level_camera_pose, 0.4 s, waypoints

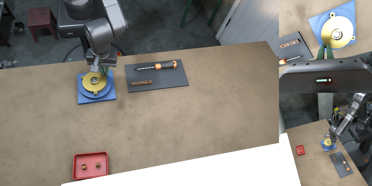R -109 679 460, 0 100 0, -100 0 6, 7. Base. Camera 750, 5 88 47, 100 -6 0
R473670365500600500400500506007 B500500500

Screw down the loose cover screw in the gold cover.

R473670365500600500449500586000
